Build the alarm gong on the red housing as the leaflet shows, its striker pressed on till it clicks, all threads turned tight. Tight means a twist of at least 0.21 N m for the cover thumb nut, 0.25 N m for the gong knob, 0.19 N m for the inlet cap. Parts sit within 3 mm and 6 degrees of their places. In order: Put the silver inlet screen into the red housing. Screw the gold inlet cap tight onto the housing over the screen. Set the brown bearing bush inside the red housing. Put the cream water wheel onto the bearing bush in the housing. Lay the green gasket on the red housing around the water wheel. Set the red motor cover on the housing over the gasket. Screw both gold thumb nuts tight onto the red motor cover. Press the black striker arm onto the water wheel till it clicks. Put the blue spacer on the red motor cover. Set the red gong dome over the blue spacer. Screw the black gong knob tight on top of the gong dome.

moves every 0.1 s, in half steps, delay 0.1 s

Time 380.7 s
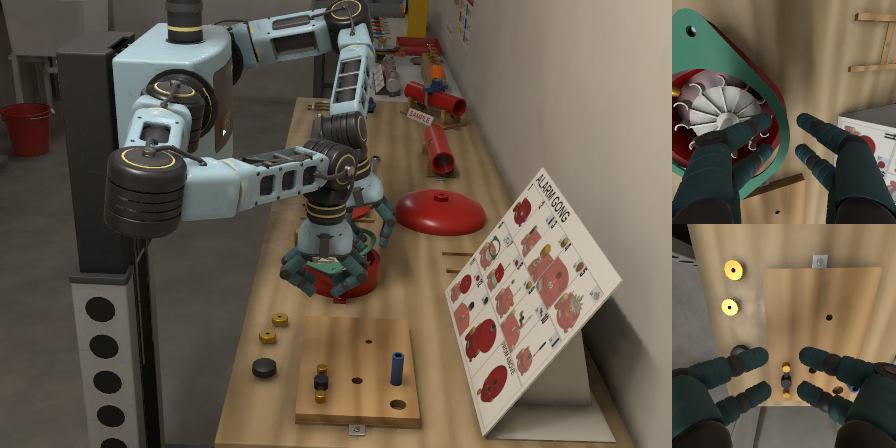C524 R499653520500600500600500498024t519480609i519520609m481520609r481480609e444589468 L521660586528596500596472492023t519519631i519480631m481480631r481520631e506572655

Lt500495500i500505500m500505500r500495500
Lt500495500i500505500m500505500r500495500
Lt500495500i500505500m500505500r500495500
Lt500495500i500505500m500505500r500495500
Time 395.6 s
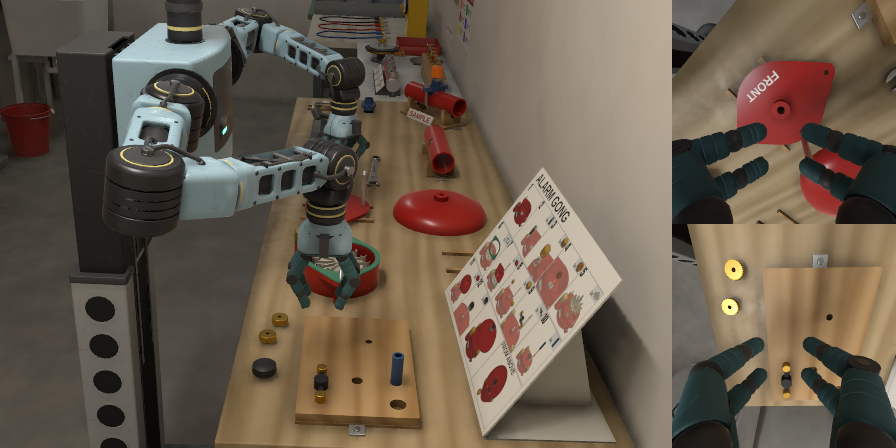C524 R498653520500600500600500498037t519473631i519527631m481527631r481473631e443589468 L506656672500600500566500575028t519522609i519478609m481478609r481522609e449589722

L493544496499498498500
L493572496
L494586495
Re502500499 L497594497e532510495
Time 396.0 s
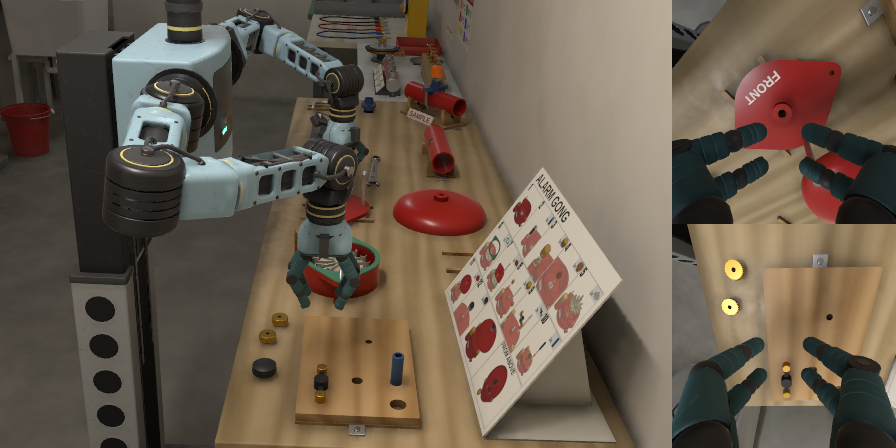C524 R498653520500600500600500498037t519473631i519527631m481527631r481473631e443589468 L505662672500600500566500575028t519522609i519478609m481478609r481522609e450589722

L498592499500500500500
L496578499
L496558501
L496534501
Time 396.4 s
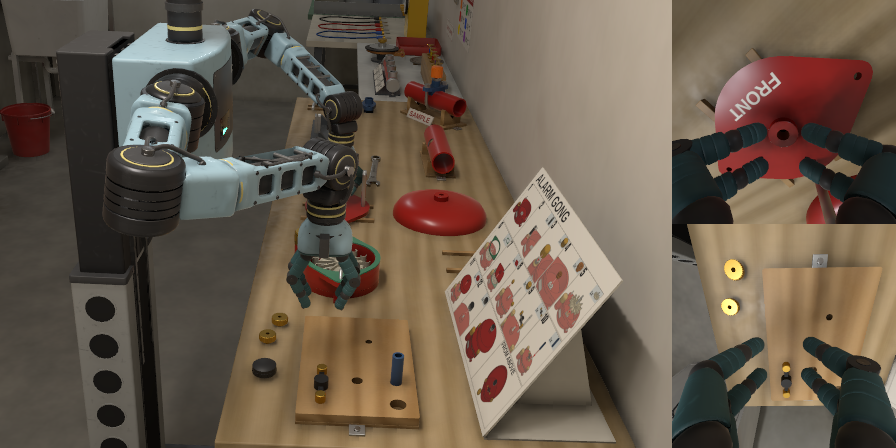C524 R499653520500600500600500498037t519473631i519527631m481527631r481473631e443589468 L505677671499600500565500576028t519522609i519478609m481478609r481522609e456591721

L498516501
hold
hold
hold
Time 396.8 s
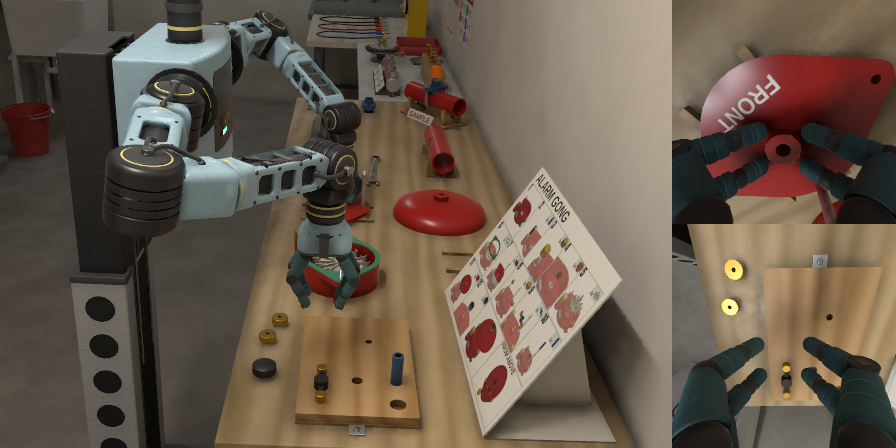C524 R498653520500600500600500498037t519473631i519527631m481527631r481473631e443589468 L505681672500600500565500576027t519522609i519478609m481478609r481522609e457591720

Lt500495500i500505500m500505500r500495500
hold
L498500499t500495500i500505500m500505500r500495500
Lt500495500i500505500m500505500r500495500
L498502499t500495500i500505500m500505500r500495500
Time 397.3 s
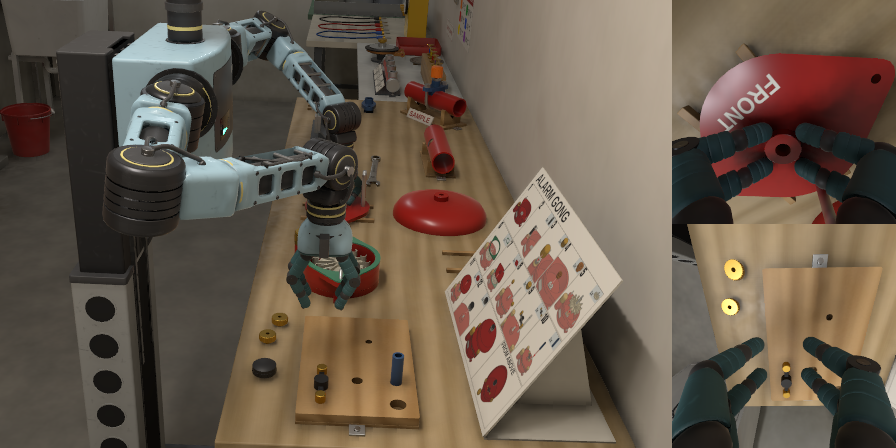C524 R499653520500600500600500498037t519473631i519527631m481527631r481473631e443589468 L505681671500600500565500576017t519517609i519483609m481483609r481517609e457591720

Lt500495500i500505500m500505500r500495500
Li500499500m500505500r500495500
Lt500501500m500505500r500495500
Lm500505500r500495500
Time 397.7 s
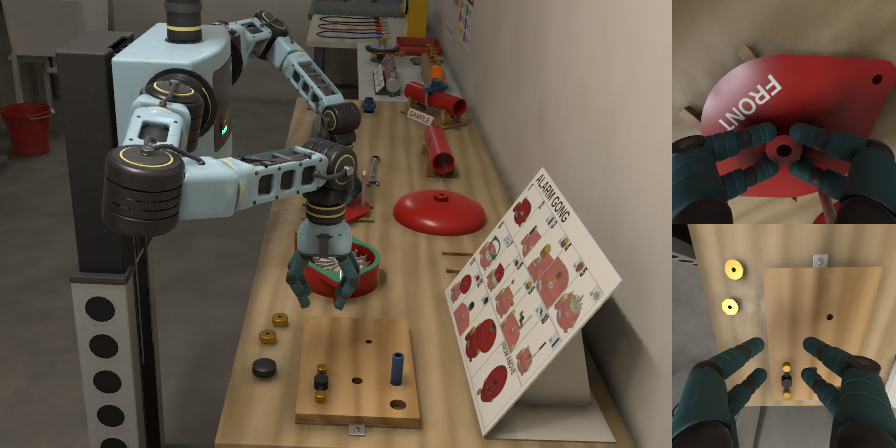C524 R498653520500600500600500498037t519473631i519527631m481527631r481473631e443589468 L505681671500600500565500576010t519512609i519486609m481489609r481512609e457591720

Lm500505500r500495500
L498500501m500505500r500495500
Lt500498499i500504498m500503498r500497498
Lt500492494i500512492m500510491r500490491
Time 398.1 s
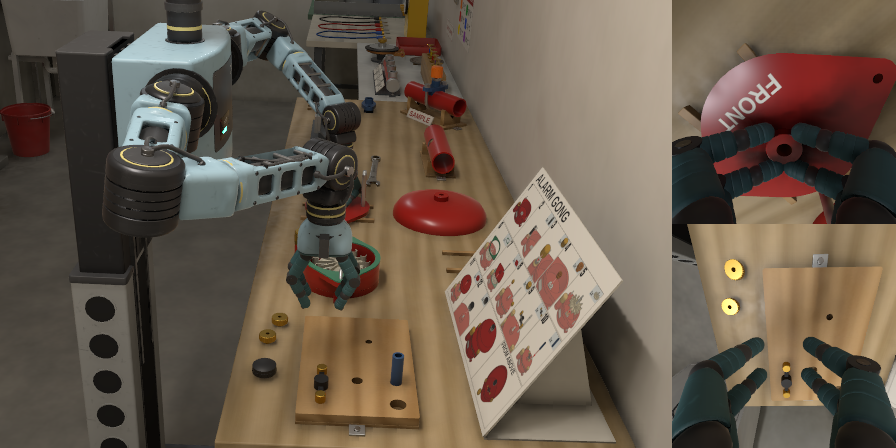C524 R498653520500600500600500498037t519473631i519527631m481527631r481473631e443589468 L505681671500600500565500576013t519514609i519484609m481493609r481507609e457591720

L498502501t500488491i500518486m500515485r500485485
Lt500492494i500513490m500512489r500488489
L498500501t500491494i500513490m500514488r500488489
Lt500490493i500514489m500515487r500487488
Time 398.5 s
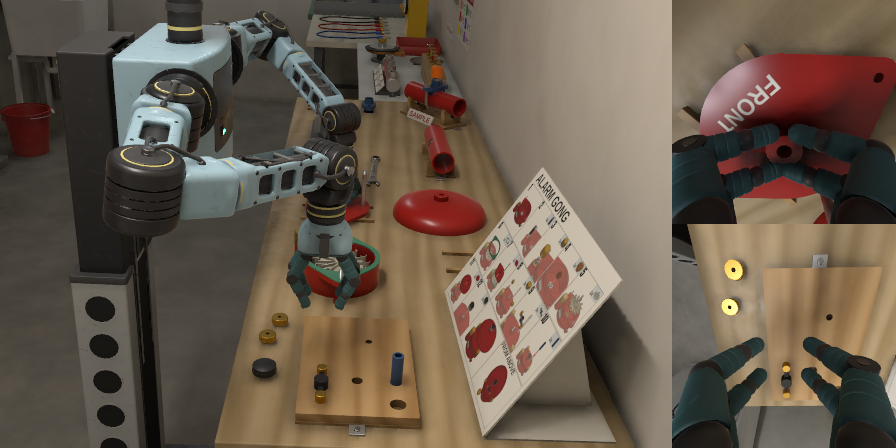C524 R499653520500600500600500498037t519473631i519527631m481527631r481473631e443589468 L505681671500600500565500576006t519511607i519489607m481494608r481505607e457591720

L498502501r500486488
Lt500489492i500515488m500516485r500485486
Li500516486m500517484r500484485
Lt500488491m500517483r500484484
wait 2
L498500501
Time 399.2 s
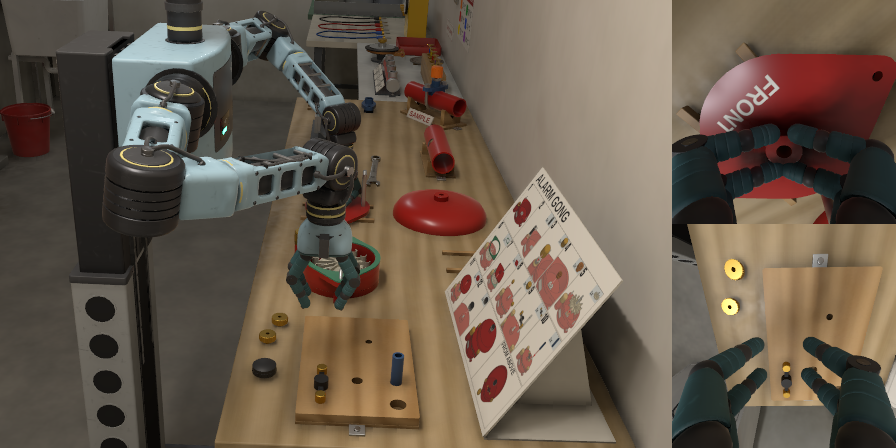C524 R498653520500600500600500498037t519473631i519527631m481527631r481473631e443589468 L505681671500600500565500576005t519511607i519489607m481494608r481505607e457591720

hold
L498502501
hold
hold
L498500501
hold
L498502501
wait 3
L498486501
L499472498
L499454484
L499442463
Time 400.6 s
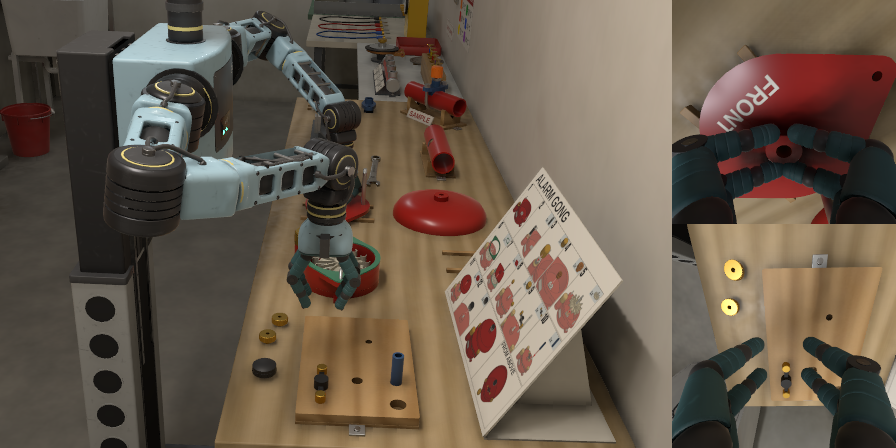C524 R499653520500600500600500498037t519473631i519527631m481527631r481473631e443589468 L505680671500600500565500576005t519510607i519489607m481494608r481505607e457591721

L499434434
L502434410
L503436393
L503438384e596474458
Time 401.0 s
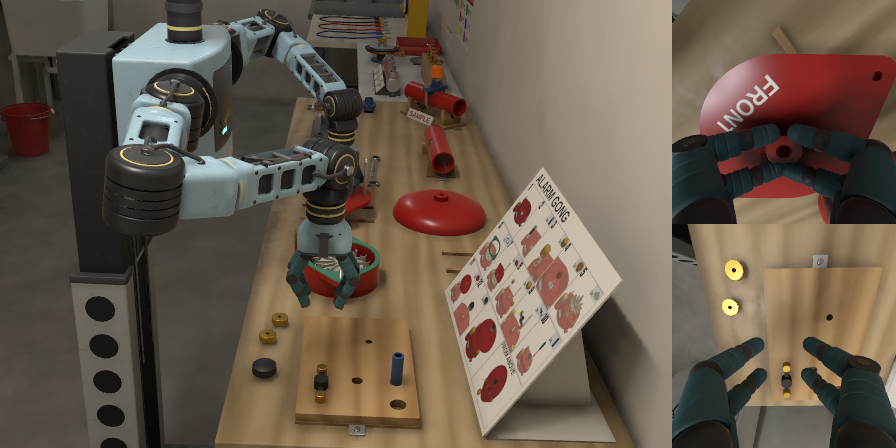C524 R498653520500600500600500498037t519473631i519527631m481527631r481473631e443589468 L505670661500600500565500576005t519510607i519489607m481494608r481505607e461590720

L502438382e601470448
L500438383e602464438
L500442381
L499448379
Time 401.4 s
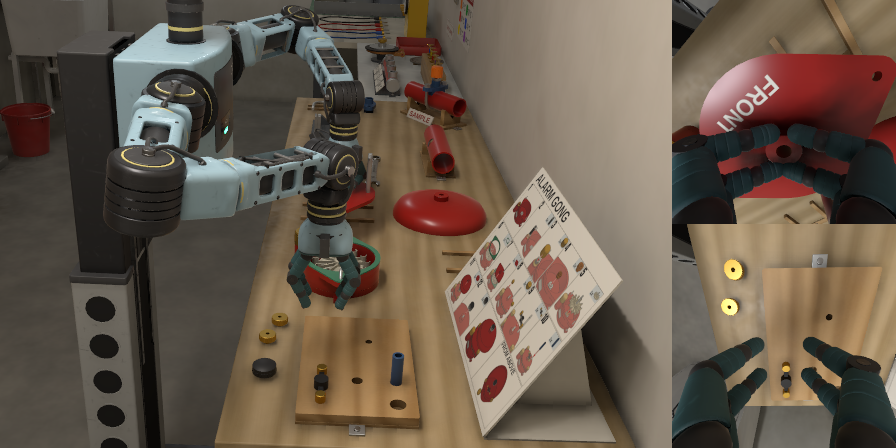C524 R499653520500600500600500498037t519473631i519527631m481527631r481473631e443589468 L506660643500600501565500576005t519510607i519489607m481494608r481505607e476585712

L502460376
L501470372
L502480370
L501486370e574490384
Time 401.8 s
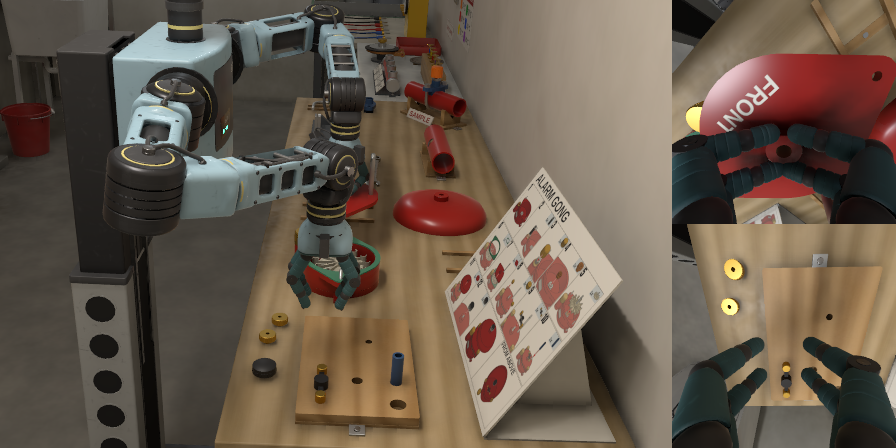C524 R499653520500600500600500498037t519473631i519527631m481527631r481473631e443589468 L506655623500600501565499576005t519510607i519489607m481494608r481505607e492582698

L502490370
L501492370
L502496374
L500502383
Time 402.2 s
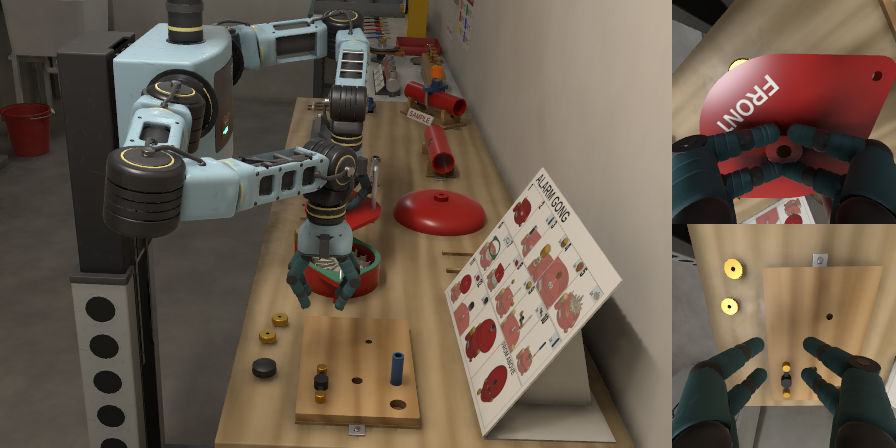C524 R499653519500600500600500498037t519473631i519527631m481527631r481473631e443589468 L507654602500600501565500576005t519510607i519489607m481494608r481505607e503581678

L501516414
L499528448
L499526477
hold
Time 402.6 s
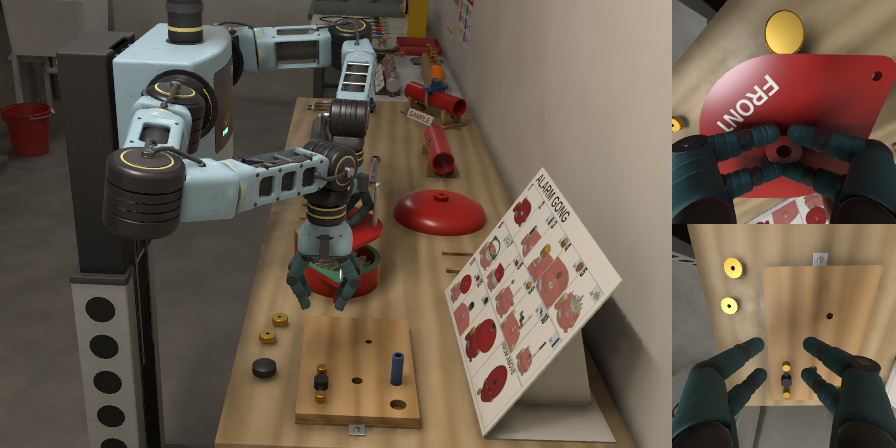C524 R499653519500600500600500498037t519473631i519527631m481527631r481473631e443589468 L507657588499600501565500576005t519510607i519489607m481494608r481505607e507583663

hold
hold
hold
hold
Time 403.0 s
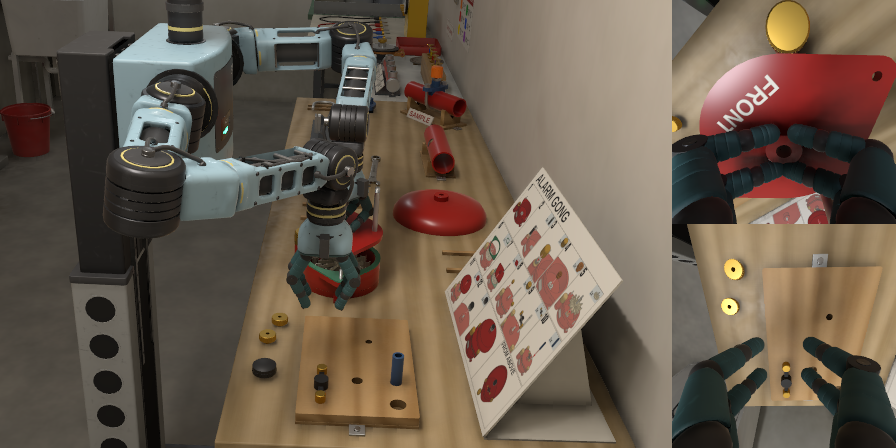C524 R499653519500600500600500498037t519473631i519527631m481527631r481473631e443589468 L507658588500600500565500576005t519510607i519489607m481494608r481505607e508584662

hold
L497496505
hold
hold
hold
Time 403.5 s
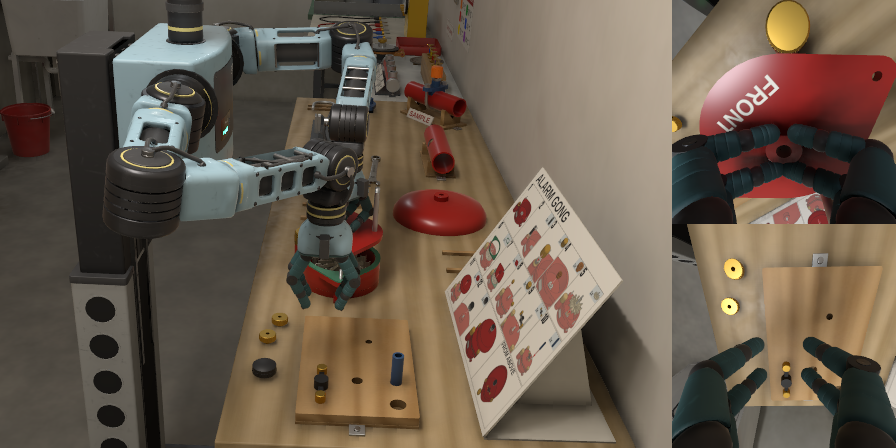C524 R499653519500600500600500498037t519473631i519527631m481527631r481473631e443589468 L507658588500600500565500576005t519510607i519489607m481494608r481505607e508584662

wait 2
L497500503499502498500
L497502503499504498500
L497504503499506498500
L499504502
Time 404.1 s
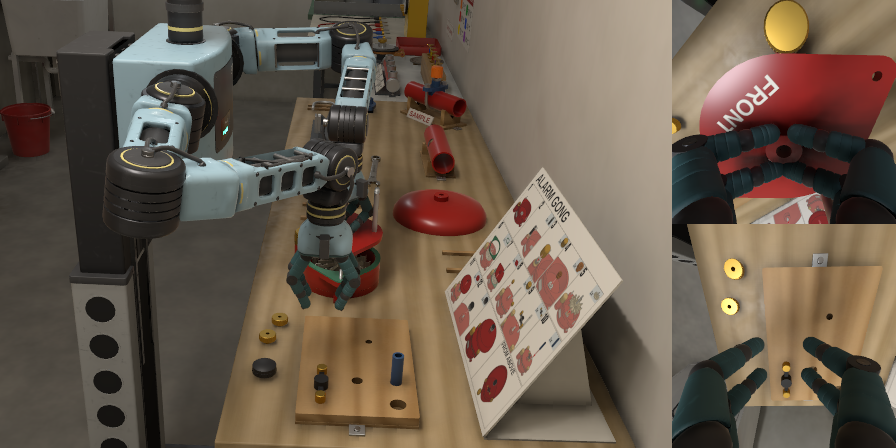C524 R499653519500600500600500498037t519473631i519527631m481527631r481473631e443589468 L507659588500600500566500575005t519510607i519489607m481494608r481505607e508584662

L498508501
L498510501
L496512501
L497510503
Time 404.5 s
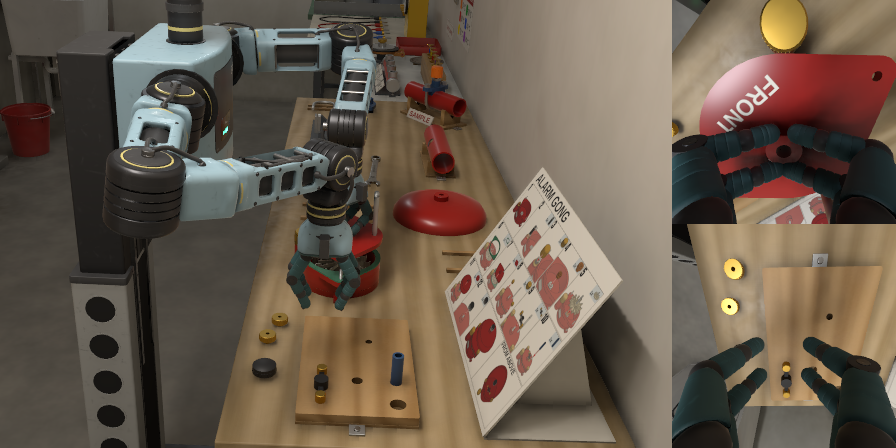C524 R499653519500600500600500498037t519473631i519527631m481527631r481473631e443589468 L507661588501600500568500574005t519510607i519489607m481494608r481505607e508585662

L497510503
L499510502
L499508502
L498506501
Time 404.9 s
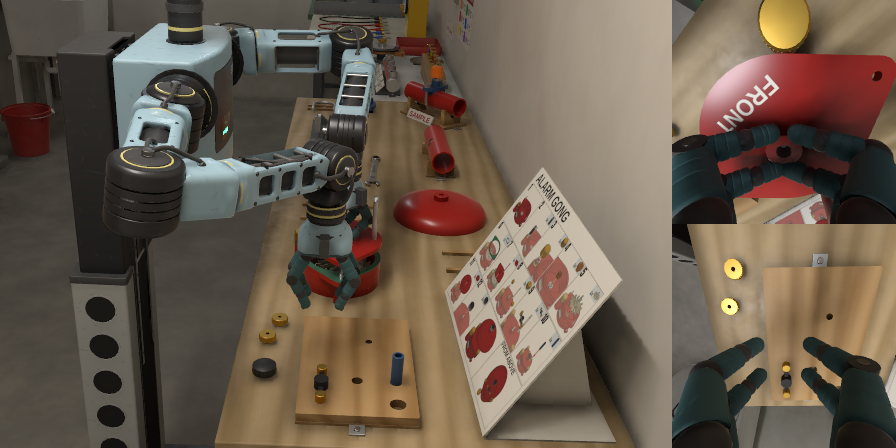C524 R499653519500600500600500498037t519473631i519527631m481527631r481473631e443589468 L507663588501600500567500574005t519510607i519489607m481494608r481505607e508586662

L496504501
L497496503
hold
hold
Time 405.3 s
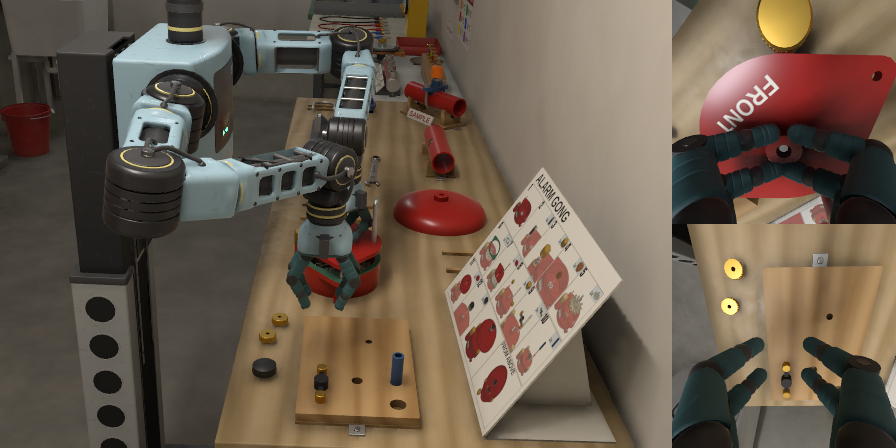C524 R499653519500600500600500498037t519473631i519527631m481527631r481473631e443589468 L507664588501600500568500574005t519510607i519489607m481494608r481505607e508587661

hold
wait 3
L498494501
L496492501
hold
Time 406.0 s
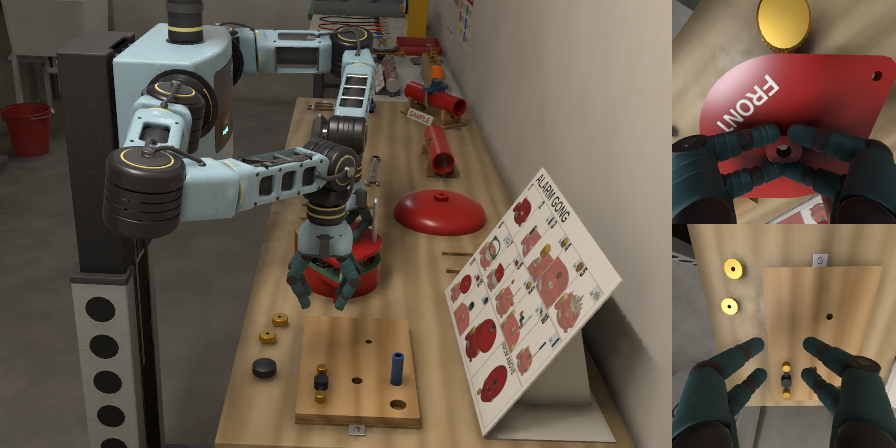C524 R499653519500600500600500498037t519473631i519527631m481527631r481473631e443589468 L507663588501600500568500574005t519510607i519489607m481494608r481505607e508587662

L494494502
hold
L497498503
L497500503
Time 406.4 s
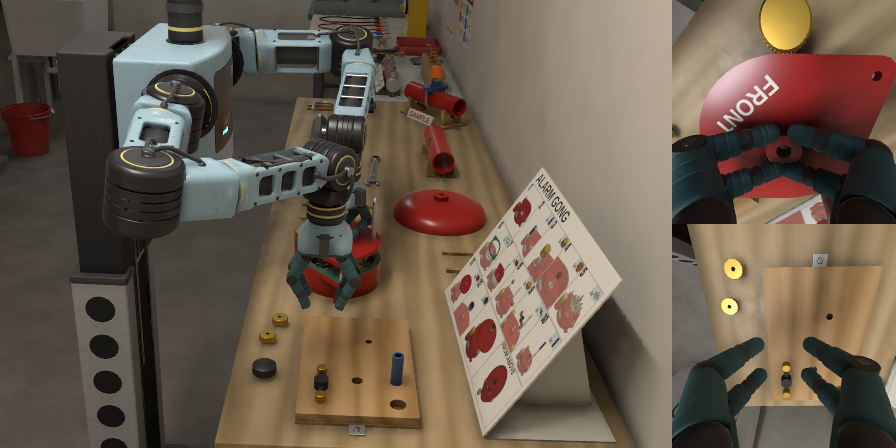C524 R499653519500600500600500498037t519473631i519527631m481527631r481473631e443589468 L507663588501600500568500574005t519510607i519489607m481494608r481505607e508587662

L497502503
L499502502
L499504502
L498504501
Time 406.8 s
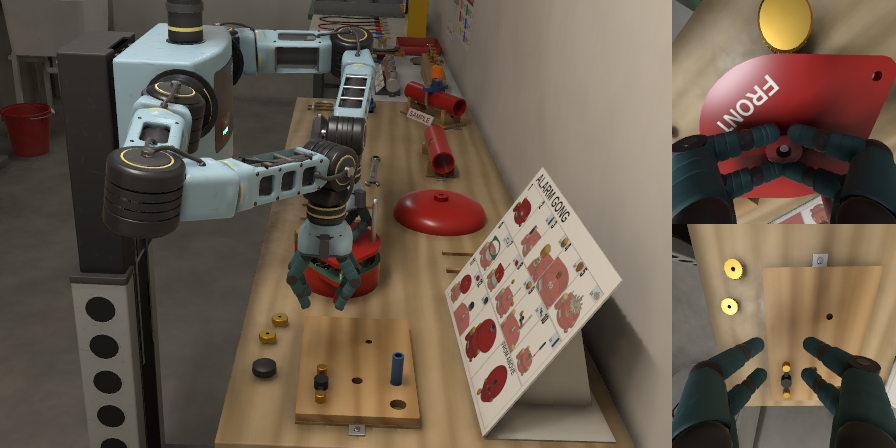C524 R499653519500600500600500498037t519473631i519527631m481527631r481473631e443589468 L507664588501600500568500574005t519510607i519489607m481494608r481505607e508587662

L496504501
L496504501
L497504503
L499504502
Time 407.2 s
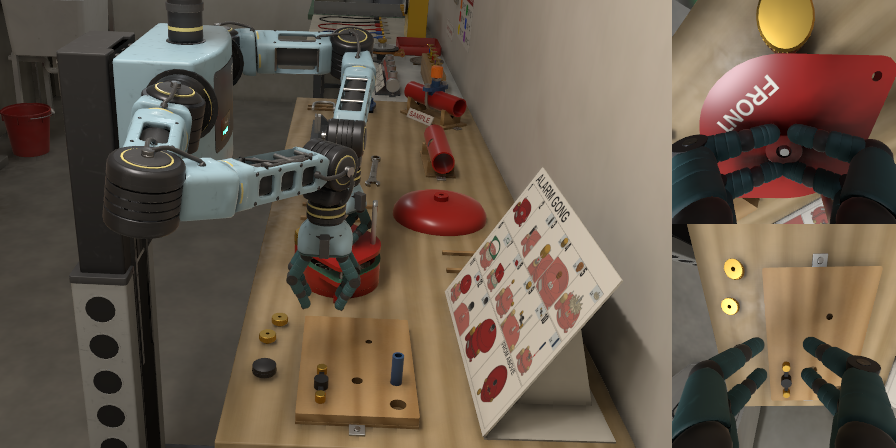C524 R499653519500600500600500498037t519473631i519527631m481527631r481473631e443589468 L507665588501600500568500574005t519510607i519489607m481494608r481505607e508588661

L499504502
L499506502
L496508501
L496510501
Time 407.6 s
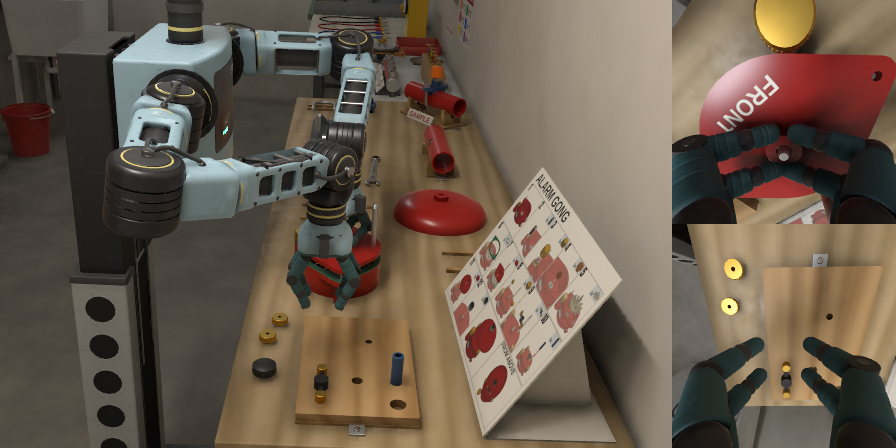C524 R499653519500600500600500498037t519473631i519527631m481527631r481473631e443589468 L507667588501600500567500574005t519510607i519489607m481494608r481505607e508588661

L496512501
L499512502
L499510502
L499508502
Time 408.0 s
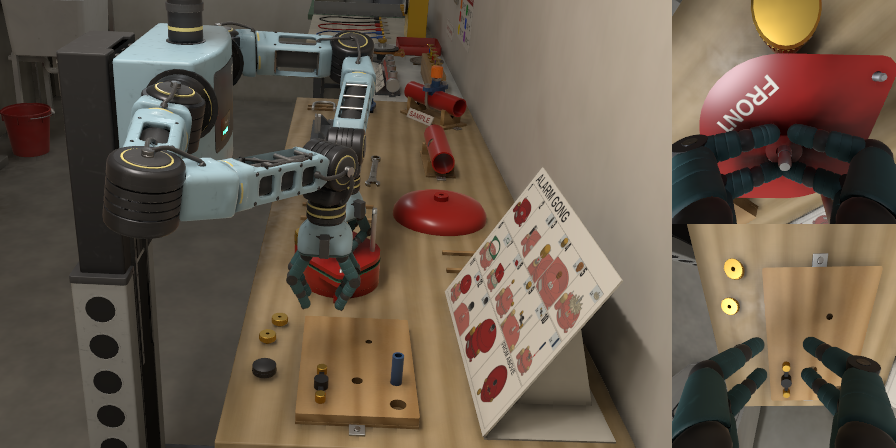C524 R499653519500600500600500498037t519473631i519527631m481527631r481473631e443589468 L507669588501600500568500574005t519510607i519489607m481494608r481505607e508590661

hold
hold
L497498503
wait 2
L499496502
hold
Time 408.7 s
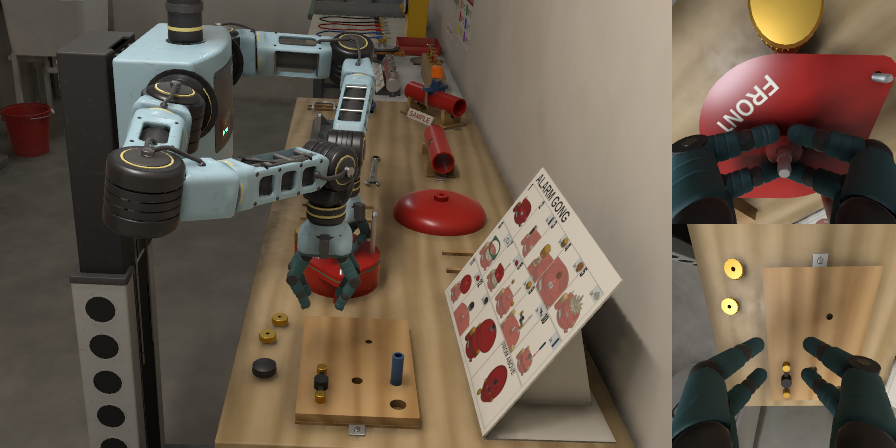C524 R499653519500600500600500498037t519473631i519527631m481527631r481473631e443589468 L507670588501600500568500574005t519510607i519489607m481494608r481505607e508590661

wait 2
R504498520 Li500517486r500484484
R510498539 L496500501t500492494i500512490m500512488r500489489
R517498562 Lt500502499i500501498m500498497r500503498
R521498575 Lt500510502i500491502m500485501r500516502
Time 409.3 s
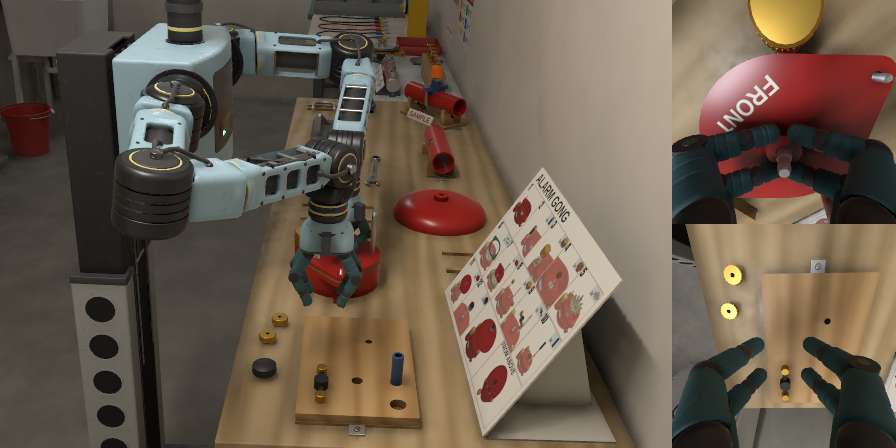C524 R500653523500600500600500498037t519473631i519527631m481527631r481473631e446590468 L507670588501600500568500574005t519510607i519489607m481494608r481505607e508590661

R520498573 L499498502t500512502i500488502m500482501r500519501
R515500562 Lt500512502i500488503m500482502r500518502
R508500541 Lt500508502m500490501
Lt500505501r500503500
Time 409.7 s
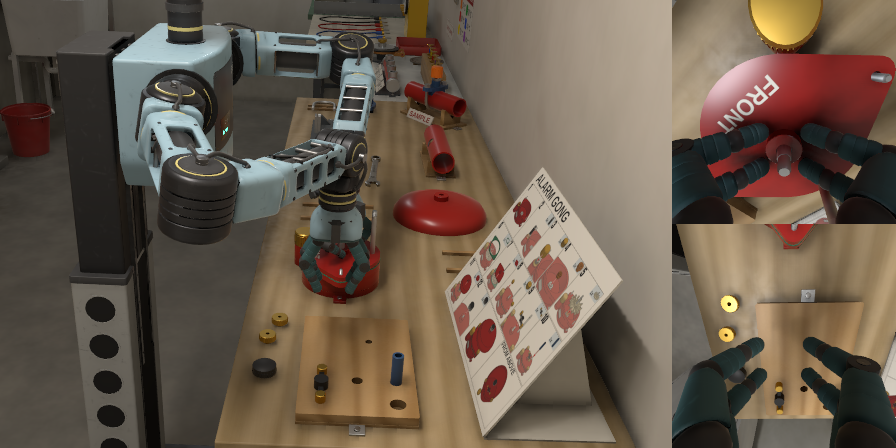C524 R503653533500600499600500498037t519473631i519527631m481527631r481473631e459592471 L507670588501600500568500574028t519523609i519479608m481477609r481523609e508590661

L498494501t500502500i500499500m500499500r500499500
R499498502 L498482501t500495498i500507497m500507497r500492497
L499454502t500490495i500513493m500514493r500486493
L493426504500504500500t500488493i500517489m500517489r500483489
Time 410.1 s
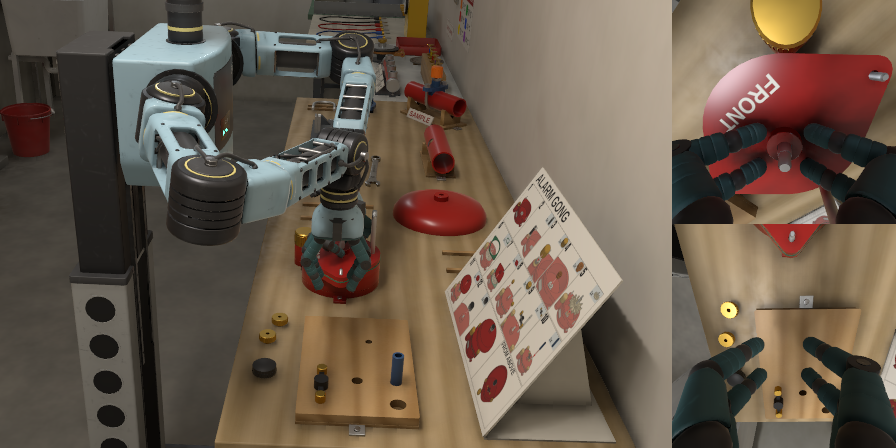C524 R503653535500600500600500498037t519473631i519527631m481527631r481473631e461593472 L507669588501600500568500574026t519522608i519480607m481478608r481521608e508590661

L473402506500526500500t500502502i500495503m500497503r500504503
L447394510500554500500i500490506
L416420513500588500500
L396458508502614499500
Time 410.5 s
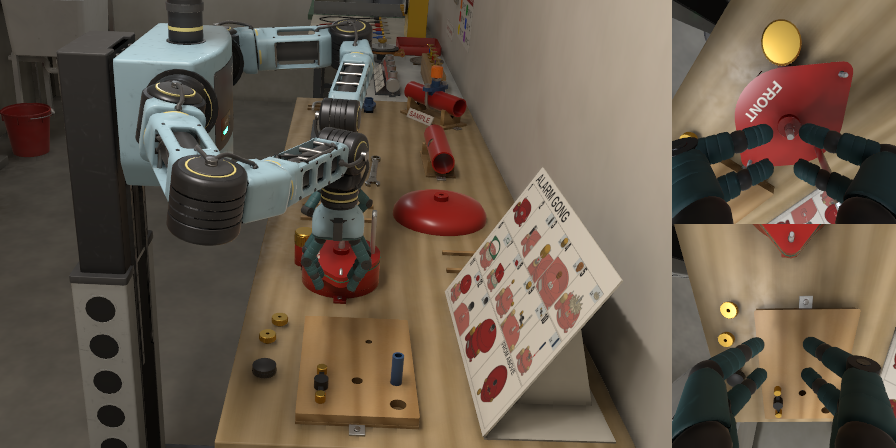C524 R503653535500600500600500498037t519473631i519527631m481527631r481473631e461593472 L502654589501600499579500562023t519521609i519481608m481481608r481519608e507583663

L392514487502624501500
L401554463502622501500m500499500r500501500
L422568450503602503500
L442560455501578502500
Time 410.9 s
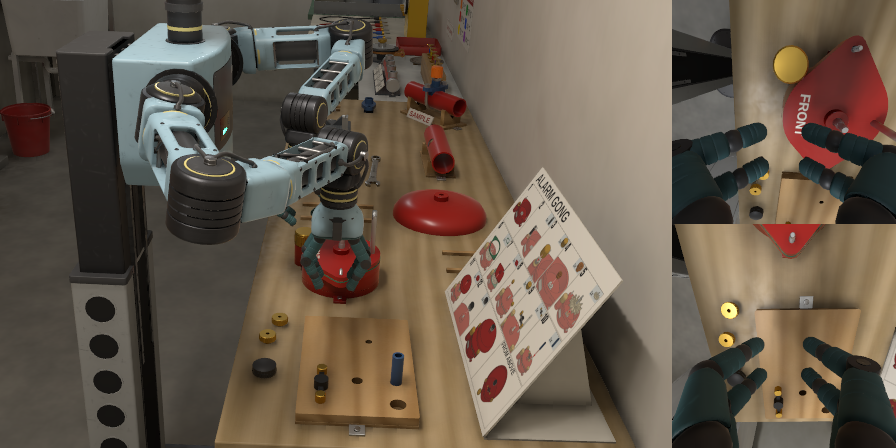C524 R503653535500600500600500498037t519473631i519527631m481527631r481473631e461593472 L486656586501600500600499501027t519522609i519478609m481478609r481522609e508582659

L464540471501548502500
L479520487498524501500
hold
hold
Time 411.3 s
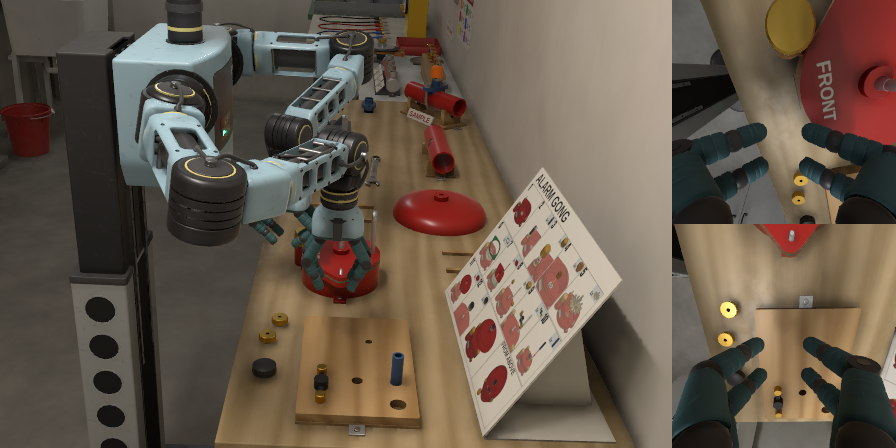C524 R503653535500600500600500498037t519473631i519527631m481527631r481473631e461593472 L480662581500600501596500473027t519522609i519478609m481478609r481522609e508587650

hold
hold
B500497500
B500488500
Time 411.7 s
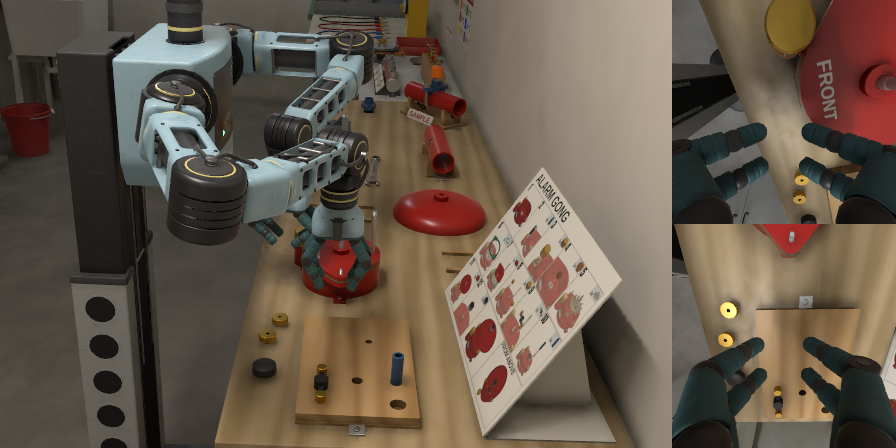C524 R503653535500600500600500498037t519473631i519527631m481527631r481473631e461593472 L480662581500600500596500473027t519522609i519478609m481478609r481522609e508587650

B499475500
B499462500
B499453500
B499448499
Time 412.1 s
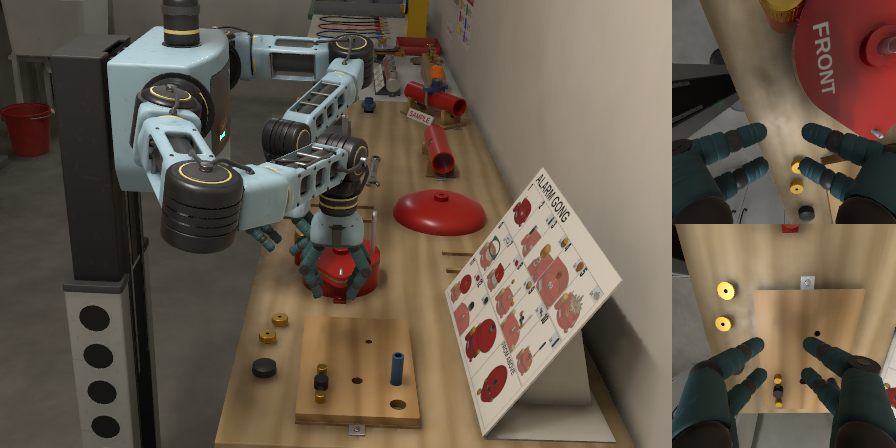C524 R503653524500600499600500498037t519473631i519527631m481527631r481473631e461593463 L480662571500600500596500473027t519522609i519478609m481478609r481522609e508587640

B499447499
B499450500
B499457500
B499467500
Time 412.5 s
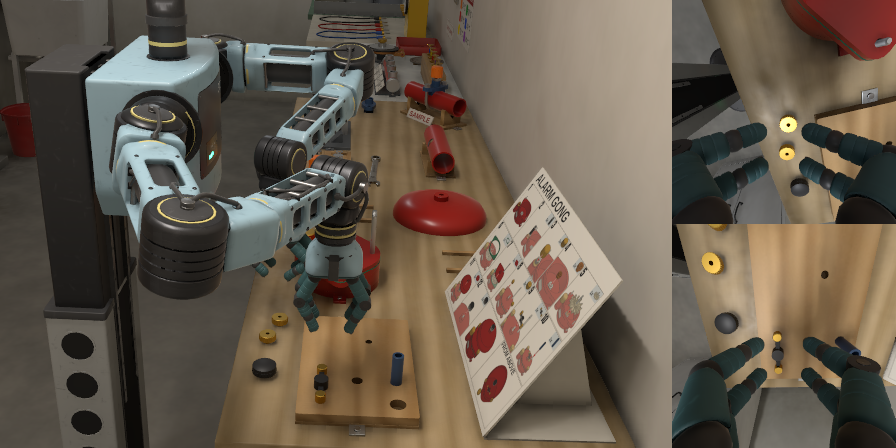C524 R502653501500600500600500498037t519473631i519527631m481527631r481473631e460593441 L479662547500600500596500473027t519522609i519478609m481478609r481522609e507587619

B499479500
hold
hold
hold
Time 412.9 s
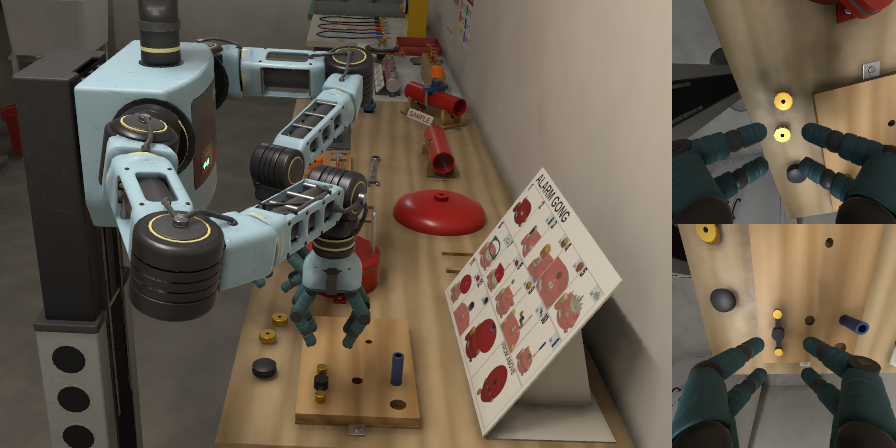C524 R502653494500600500600500498037t519473631i519527631m481527631r481473631e460593431 L479662540500600500596500473027t519522609i519478609m481478609r481522609e506587609

hold
hold
hold
hold
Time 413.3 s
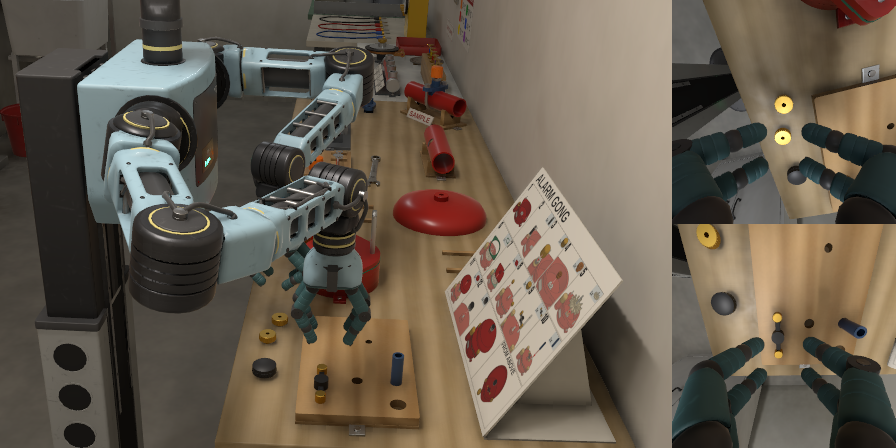C524 R502653495500600500600500498037t519473631i519527631m481527631r481473631e459593431 L479662541500600500596500473027t519522609i519478609m481478609r481522609e506587609

hold
hold
hold
hold
